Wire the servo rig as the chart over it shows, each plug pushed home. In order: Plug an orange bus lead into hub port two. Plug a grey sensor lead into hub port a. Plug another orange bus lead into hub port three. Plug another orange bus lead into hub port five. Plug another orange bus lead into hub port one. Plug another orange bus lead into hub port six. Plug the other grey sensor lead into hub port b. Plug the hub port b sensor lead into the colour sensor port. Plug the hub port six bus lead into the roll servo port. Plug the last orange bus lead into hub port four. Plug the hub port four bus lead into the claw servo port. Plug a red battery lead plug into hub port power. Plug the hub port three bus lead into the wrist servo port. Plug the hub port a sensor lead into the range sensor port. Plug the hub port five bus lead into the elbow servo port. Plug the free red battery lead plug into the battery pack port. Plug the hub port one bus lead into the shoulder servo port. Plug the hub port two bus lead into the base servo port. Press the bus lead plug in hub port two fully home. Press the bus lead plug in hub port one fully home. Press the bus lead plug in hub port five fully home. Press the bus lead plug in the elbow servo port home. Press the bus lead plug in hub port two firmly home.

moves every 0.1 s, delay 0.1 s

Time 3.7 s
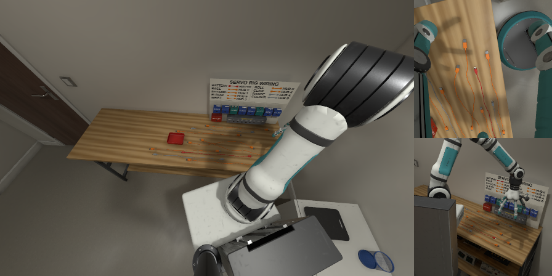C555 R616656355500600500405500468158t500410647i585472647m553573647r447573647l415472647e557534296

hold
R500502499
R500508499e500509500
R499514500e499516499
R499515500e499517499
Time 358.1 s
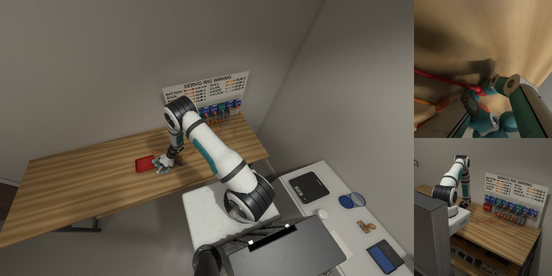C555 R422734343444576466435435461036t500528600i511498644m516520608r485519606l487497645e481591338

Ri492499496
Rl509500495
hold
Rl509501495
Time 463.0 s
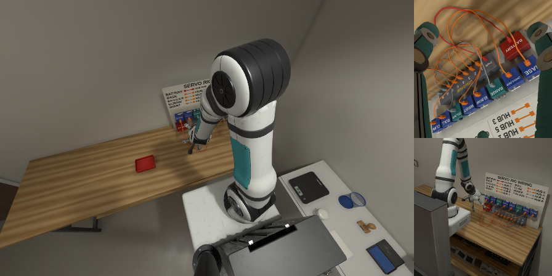C555 R487676376486579560481439577158t500411647i584473647m552572647r447572647l416472647e520535302

Rl499500500
hold
Ri501500500
hold
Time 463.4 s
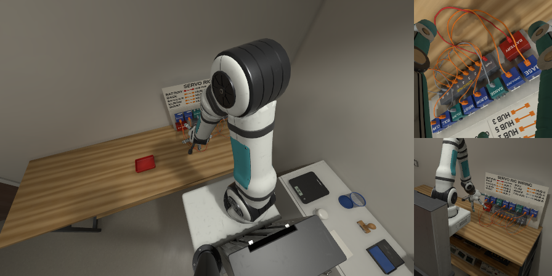C555 R487676376486579560481439577158t500410646i585472646m552573646r447573647l414472646e520535302

hold
hold
hold
hold
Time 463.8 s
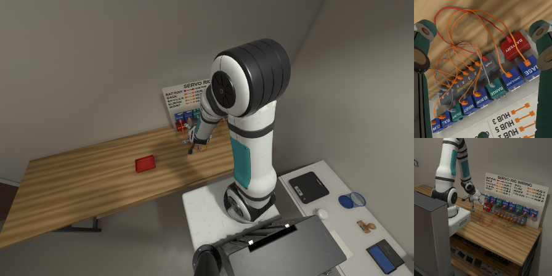C555 R487676376486579560481439577158t500410646i586472646m552573646r447573647l414472646e520535302

hold
hold
hold
hold
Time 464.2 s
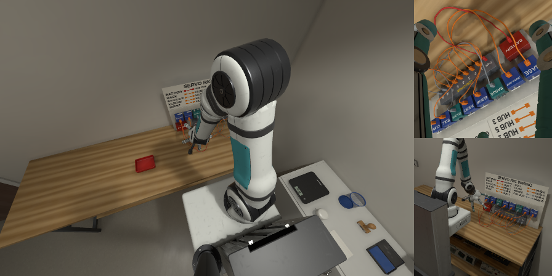C555 R487676376486579560481439577158t500410646i586472646m552573646r447573647l414472646e520535302

done
